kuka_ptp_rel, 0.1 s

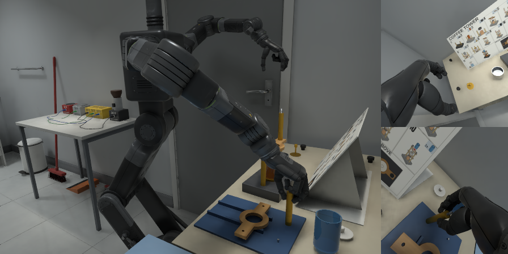R joints 83 58 -122 103 27 -45 94, 470 -316 99, 1 0 -100, 99 -17 1, 10, tips 15 33 124, 24 57 125, 6 59 125, -10 40 60, -21 40 54. L joints -30 118 36 115 96 -49 29, 450 288 417, 0 0 -100, -95 30 0, 70, tips 15 -4 124, 24 -89 126, 6 -90 126, -10 -40 66, -22 -39 59. Torso joints 377. Base. Camera 370 -1037 503, -23 94 -27, 97 23 -5

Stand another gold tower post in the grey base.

R: PTP_REL {A1 0.22, A2 0.15, A3 0.01, A4 0.28, A5 0.18, A6 -0.17, A7 -0.17}
R: GRIP(0.0)
R: SET_ring({ring_x 0.1, ring_y 0.9, ring_z -1.5})
R: SET_little({little_x -0.5, little_y 1.1, little_z -1.2})
L: GRIP(70.5)
